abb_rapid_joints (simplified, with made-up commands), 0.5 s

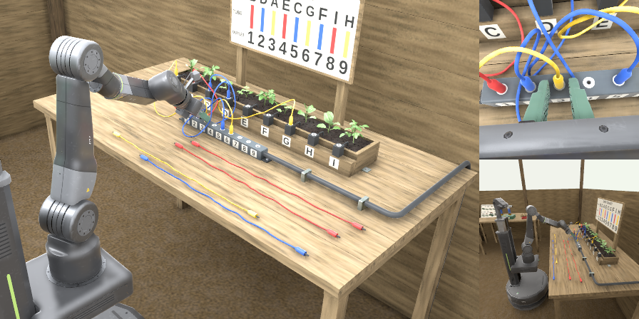R joints -19 20 96 -34 24 45, 632 87 58, 71 0 -71, 1 -100 1, 24. Torso joints 187. Base. Camera -504 -1163 866, 63 59 -50, 70 -71 4
MoveAbsJ [-19.1,20.3,95.9,-33.9,24.2,44.8], v10, fine, tool0;
g_MoveTo 23.9;
Set_torso [187.0];
Set_base [0.0,0.0,0.0];

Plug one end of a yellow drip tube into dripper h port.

MoveAbsJ [-20.4,13.8,95.6,-26.0,32.2,34.4], v150, fine, tool0;
Set_base [0.0,-0.1,0.0];
